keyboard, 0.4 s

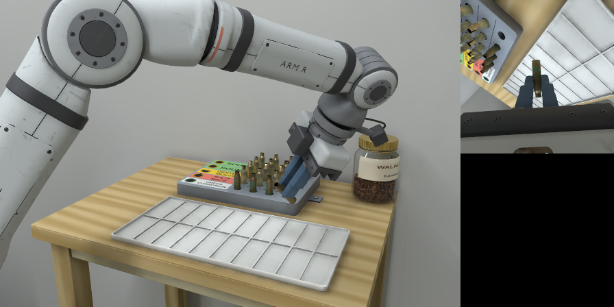R 98 266 684, -42 86 31, 22 42 -88, 12. Camera 355, 0 29 96, 100 0 0

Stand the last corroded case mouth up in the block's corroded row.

> d9 f1 w32 k4 e11 j12 x3
